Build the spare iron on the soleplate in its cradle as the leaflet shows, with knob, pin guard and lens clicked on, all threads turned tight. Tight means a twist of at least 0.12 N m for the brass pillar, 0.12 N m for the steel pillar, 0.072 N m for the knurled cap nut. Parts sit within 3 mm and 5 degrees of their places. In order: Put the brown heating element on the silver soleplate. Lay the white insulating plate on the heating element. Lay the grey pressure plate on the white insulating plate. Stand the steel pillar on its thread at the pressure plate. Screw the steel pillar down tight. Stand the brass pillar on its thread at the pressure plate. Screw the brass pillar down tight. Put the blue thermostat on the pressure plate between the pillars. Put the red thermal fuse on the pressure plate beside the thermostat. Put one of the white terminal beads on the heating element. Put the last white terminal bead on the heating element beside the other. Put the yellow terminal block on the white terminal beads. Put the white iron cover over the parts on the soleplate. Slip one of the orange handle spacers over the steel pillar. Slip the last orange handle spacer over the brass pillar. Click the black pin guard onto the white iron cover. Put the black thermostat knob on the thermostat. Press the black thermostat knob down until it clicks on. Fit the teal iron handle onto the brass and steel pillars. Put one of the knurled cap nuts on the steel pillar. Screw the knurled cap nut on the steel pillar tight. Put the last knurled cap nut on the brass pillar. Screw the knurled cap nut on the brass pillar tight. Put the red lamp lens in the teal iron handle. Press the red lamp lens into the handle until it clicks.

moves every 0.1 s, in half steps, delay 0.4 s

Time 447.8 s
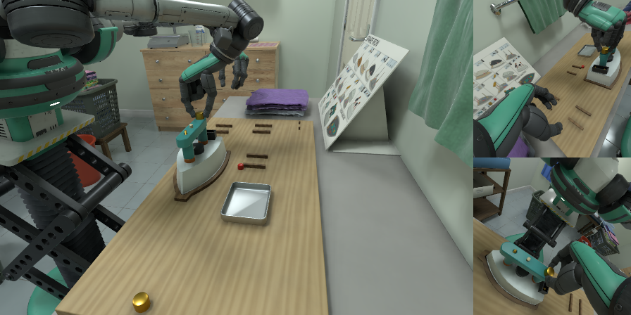C529 R475553403496600499402496521006t512532624i515561625m506544564r490541557l479540552e438496352 L492552467483597480426500568036t515479625i524427626m507428626r490460566l479461559e412508537

hold
hold
R500496500
Rt508520493r500501500
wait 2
R500496498t505510497i501490497
R500494498t499500500i500499500r500499500
Rt500499500i500501500
Rt500499500i500501500
Rt501498500i500501500
Rt501498500i500502500
Rt501495500i499506499m500499504r500499503l500500502
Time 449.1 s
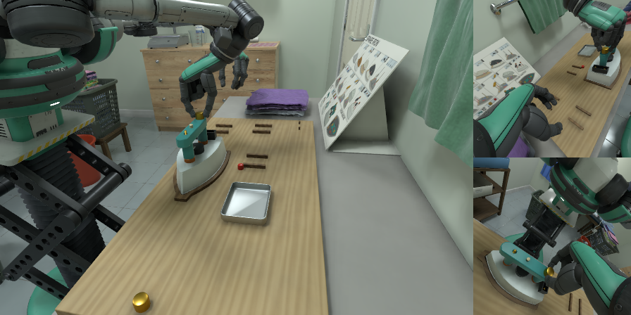C529 R475553403496600499402496521007t513531624i517561626m506545563r490543556l478541551e438496352 L492552467483597480426500568036t515479625i524427626m507428626r490460566l479461559e412508537

R500500500t502496500m500498507r500499504l500499503
Rm500498508r500497505l501498506
R500500500500496500500i499501500m500500506r500499506l500499503
R498500500500474500500m500501504e504516518
R498502500500446500500m500500502r500501503l500500502e506526538
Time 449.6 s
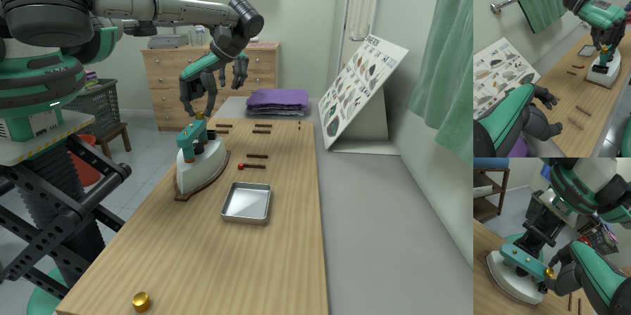C529 R475552403496600499402496521012t513528624i516565626m506545564r490542557l478541551e438496352 L492552467483597480426500568036t515479625i524427626m507428626r490460566l479461559e412508537

R498504502502420500500m500500502r500500502e501492557
R497502505502406500500r500500502e493450571
R497498503500432500500l501500502
R498498500498472500500
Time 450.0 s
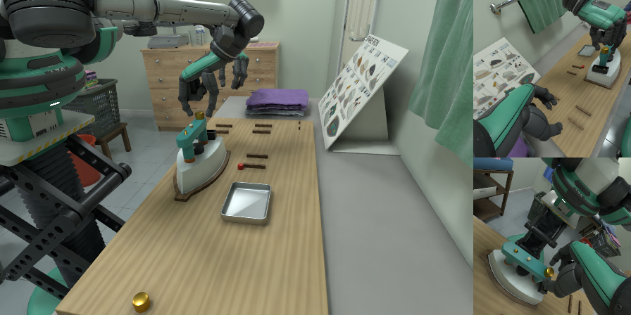C529 R475552403496600499401496514017t515525624i515569625m506543572r490540563l478540556e438497353 L492552467483597481426500568036t515479625i524427626m507428626r490460566l479461559e412508537

hold
hold
hold
Rl500499501
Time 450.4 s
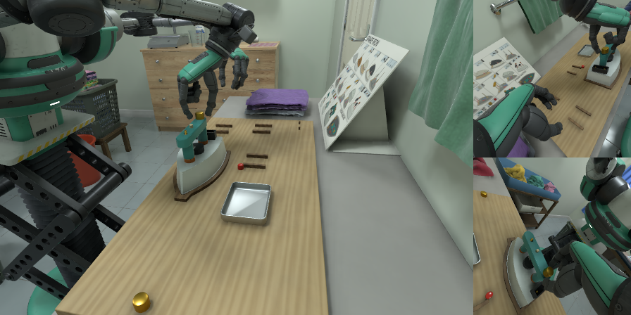C529 R475553404497600498408496461017t515525624i515569625m507543574r490540566l478540558e437492364 L492552467483597480426500568036t515479625i524427626m507428626r490460566l479461559e412508537

R498500502
R498500502
hold
hold
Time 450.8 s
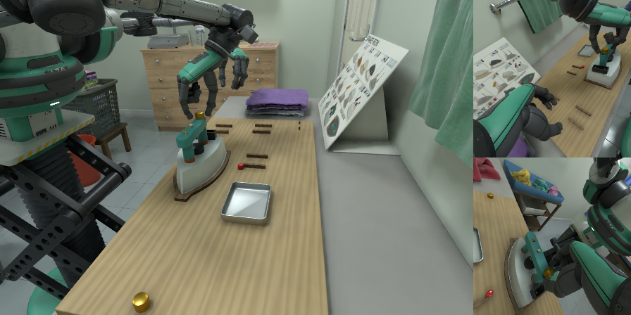C529 R475553403496600497410496456017t515525624i515569625m507543574r490540566l479540559e437492365 L492552467483597481426500568036t515479625i524427626m507428626r490460566l479461559e412508537

R502498500t500504500i500495500
hold
Rt500504500i500495500
Rt500504500i500495500
Ri500495500
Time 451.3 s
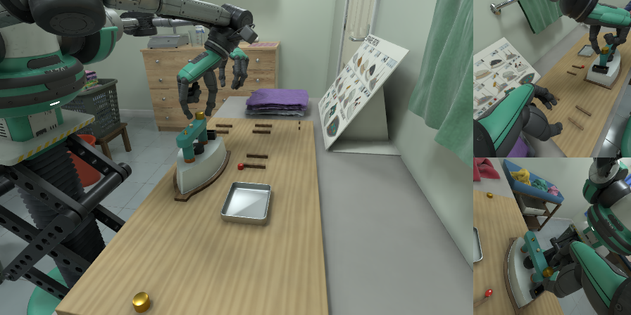C529 R475553404497600497410496457017t515525624i515569625m507543574r490540566l479539560e437492365 L492552467483597480426500568036t515479625i524427626m507428626r490460566l479461559e412508537

R500498498500502500500t500503500i500495500
R500498500500508500500i501496499
R500500500500514498500t501511497i502488496m500500498r500500498l500501498
R500500500500522498500t502518494i503481493m500500497r500500497l501500497
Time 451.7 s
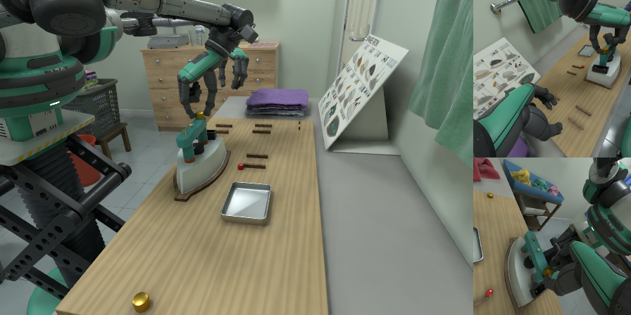C529 R475553404497600497410496457010t515529624i515564626m507543574r490540566l479539560e437492365 L492552467483597480426500568036t515479625i524427626m507428626r490460566l479461559e412508537

R500498498500530500500t502520493i503479492e506518480
R500498498500532500500t503521493i504478492m500500497r500500497l501501497
R502498498500532500500i504479492m500500497r500500497l501501497e505522476
R500498500500532500500t506521493m500500497
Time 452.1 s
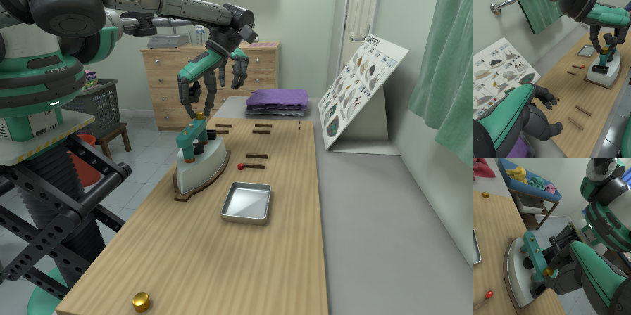C529 R475553404497600497408496462007t515530624i516562626m507543574r490540566l479539560e438492365 L492552467483597480426500568036t515479625i524427626m507428626r490460566l479461559e412508537

R500498500500532500500m500500497r500500497l500500498
R500498500500532500500
R500498500502532500500t508521493m500500497r500501497l500500498
R500498498502532500500
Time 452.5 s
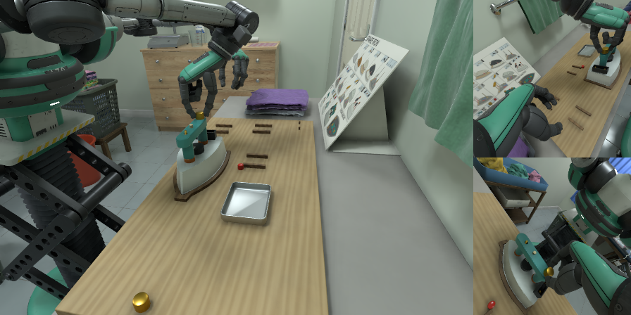C529 R475553403497600498402496483005t512532624i517561626m507543570r490540562l479540556e438496360 L492552467483597480426500568036t515479625i524427626m507428626r490460566l479461559e412508537

R500498498500530500500t510520493m500500497r500501498l500501498
R500498498500520500500
Rt512520493m500501498r500501498
hold
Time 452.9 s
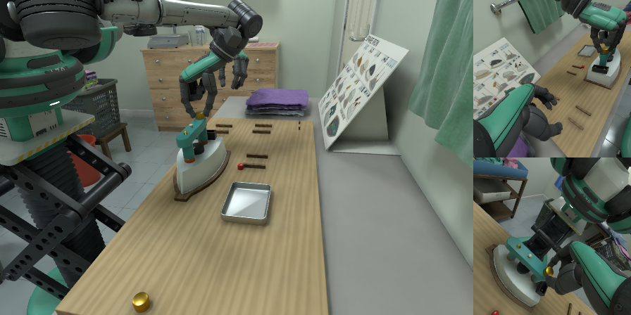C529 R475553404496600499400496507005t511532624i518560626m507543567r490540559l479540553e438497355 L492552467483597480426500568036t515479625i524427626m507428626r490460566l479461559e412508537

Rt513520493m500501499r499501499l500501499
hold
hold
Rt507511497i500490496r500501500
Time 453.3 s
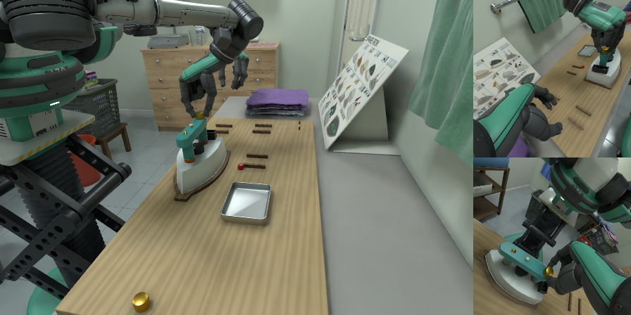C529 R475553404496600499402497521004t510532624i518560626m507544564r490541557l478541552e438497351 L492552467483597480426500568036t515479625i524427626m507428626r490460566l479461559e412508537

R500496498t499500500i500499500r501500500l500499500
Rt500499500i500501500
R500496498t500499500i500501500
Rt501498500i500501500
Rt501498500i500502500
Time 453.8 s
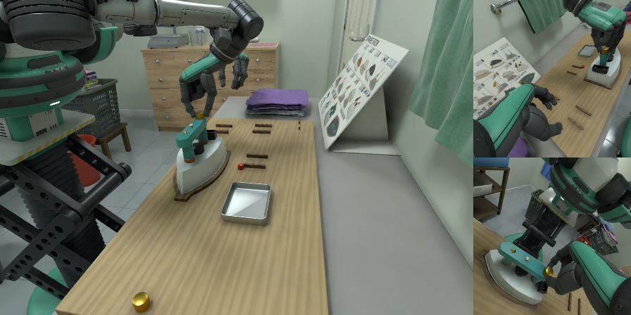C529 R475553404496600499402496521005t511532624i518560626m507545563r490542556l478542551e438497351 L492552467483597480426500568036t515479625i524427626m507428626r490460566l479461559e412508537

Rt503494500i499507499m500499504r499500503l500500503
Rt503495500i498506499m500499506r499499503l501499503
Rt504497500m500501507r500498507l501499506
Rm500500506r500499505l501500504
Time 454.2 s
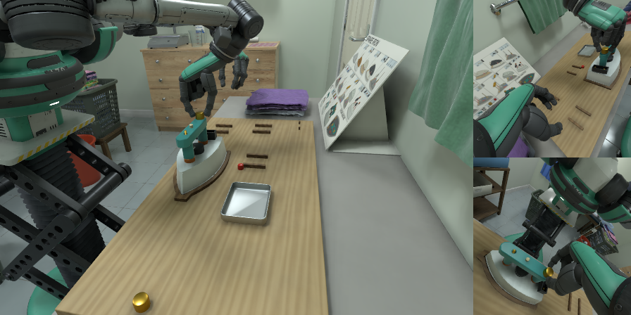C529 R475553404496600499402497521009t510530624i518563626m507545563r491542556l478541551e438497351 L492552467483597480426500568036t515479625i524427626m507428626r490460566l479461559e412508537

R500498500t502499500i499501500m500500506r500500504l500500503
R500494500m500500502r500501503l500500502
R500484500m500500502r500500502
R498470500500498500500r500500502
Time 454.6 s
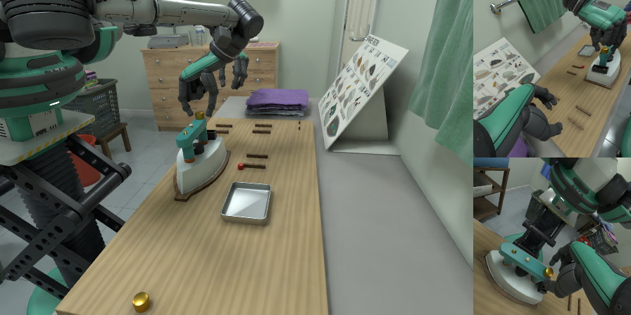C529 R475552404496600499402497521017t513525624i516569625m507544568r490541560l478540554e438497351 L492552467483597480426500568036t515479625i524427626m507428626r490460566l479461559e412508537

R497464488500490500500l500500501
R495468466500480500500
R491488443500468500500
R491512422500458500500l501499501
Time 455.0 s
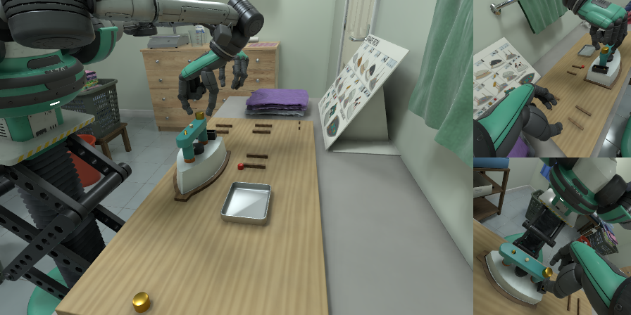C529 R475551404496600499402497521018t515524624i515570625m507544573r490541565l478540558e438496351 L492552467483597480426500568036t515479625i524427626m507428626r490460566l479461559e412508537

R490528410500452500500
R489534406498448500500e486486454
R487534407498446500500e482474457
R487534407498444500500e478468458
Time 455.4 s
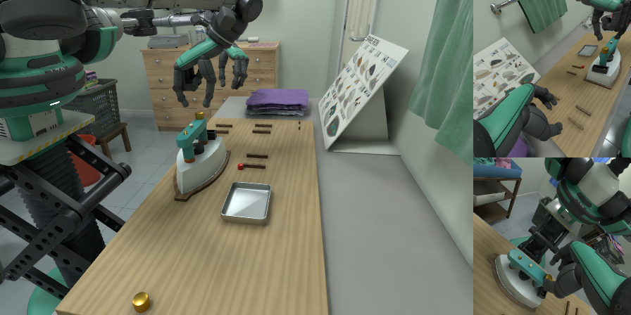C529 R474545397497600499400497507018t515524624i515570625m507544573r490541566l478540559e437493348 L492552467483597480426501568036t515479625i524427626m507428626r490460566l479461559e412508537

R487534407500442500500e475460461
R489534404500440500500e470462459
R489530404498440500500e469472454
R487534407498442500500e465488442
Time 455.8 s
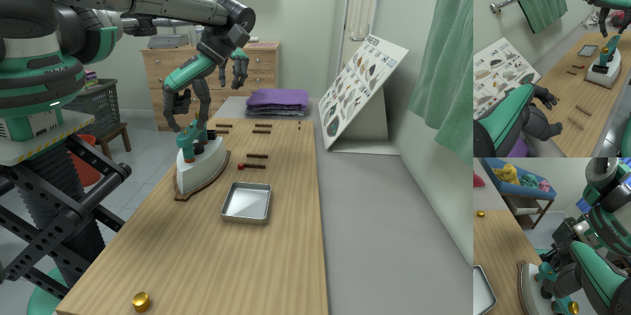C529 R472552377497600498405496470018t515524624i515570625m507544573r490541566l479539560e434491338 L492552467483597480426500568036t515479625i524427626m507428626r490460566l479461559e412508537

R489532406500442498500e459492437
R489534404500442500500e454500432
R489534404498442500500e448502432
R487534405498444498500
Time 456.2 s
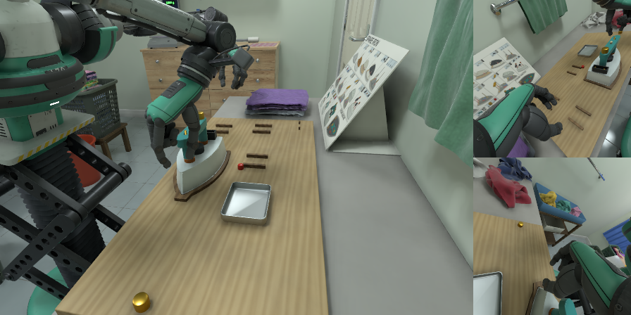C529 R469560356498600497427496432018t515524624i515570625m507544573r490541566l479539560e428484328 L492552467483597480426500568036t515479625i524427626m507428626r490460566l479461559e412508537

R487534407498448498500e435518429
R490532408500450500500e425540422
R489530416500458500500e425552429
R490526426498466498500e428554442 Le500504500
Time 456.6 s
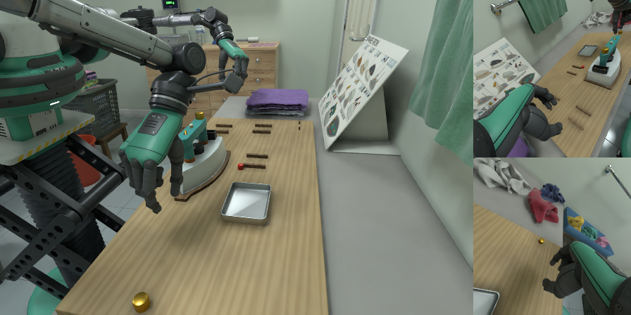C529 R467566339498600497457497410018t515524624i515570625m507544573r490541566l479539560e418483314 L492552467483597480426501568036t515479625i524427626m507428626r490460566l479461559e412508537

R493520442498474498500e439546458
R495514458500482498500e453536472
R496508474500490498500e470522484
R499502488e486510493
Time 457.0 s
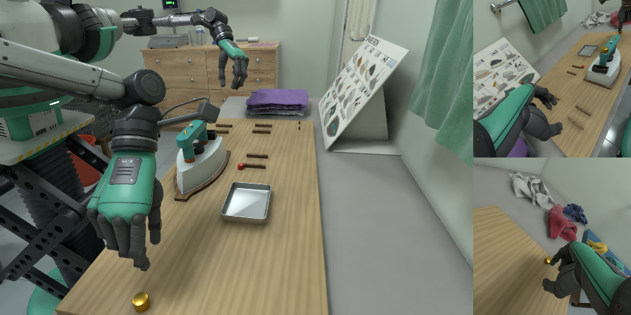C529 R465574317500600497498497400018t515524624i515570625m507544573r490541566l479539560e403490299 L492552467483597480426500568036t515479625i524427626m507428626r490460566l479461559e412508537

hold
hold
R500498500500500500500
hold
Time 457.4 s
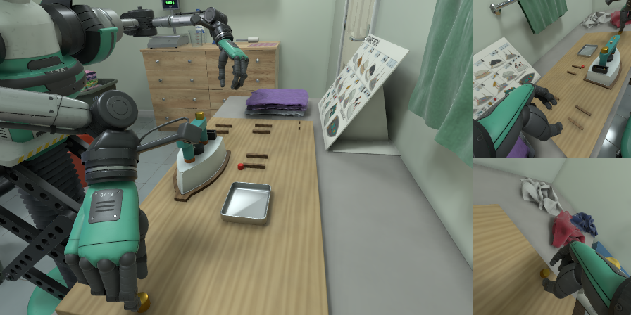C529 R464577308501600497513497401018t515524624i515570625m507544573r490541566l479539560e393498292 L492552467483597480426500568036t515479625i524427626m507428626r490460566l479461559e412508537

hold
hold
hold
hold
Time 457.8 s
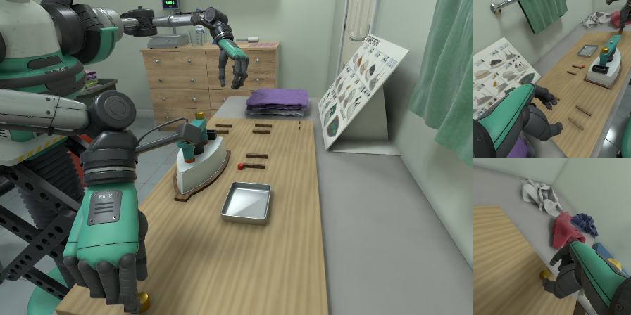C529 R464577307501600497514497401018t515524624i515570625m507544573r490541566l479539560e392498292 L492552467483597480426500568036t515479625i524427626m507428626r490460566l479461559e412508537

R500500498
hold
R500500500
hold
R500502500
R498512500
R498522502
R498524502498500500500
R498520500
